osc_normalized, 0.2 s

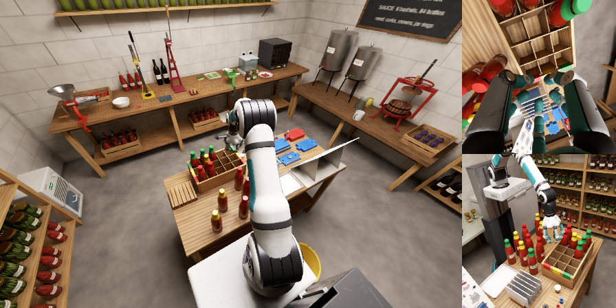R 688 -233 278, 17 -9 -98, 29 -95 14, 39, tips 0 -27 147, 26 -8 147, 16 22 147, -16 22 147, -26 -8 147. Base. Camera 15 147 1010, 61 -33 -72, -47 -88 0

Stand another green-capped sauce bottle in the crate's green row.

[-0.219, -0.172, -0.006, -0.024, -0.027, -0.002, 0.51, 0.000, 0.000, 0.000, 0.000, 0.000, 0.000, 0.000, 0.000, 0.000, 0.000, 0.000, 0.000, 0.000, 0.000, 0.000, 0.000, 0.000, 0.000]
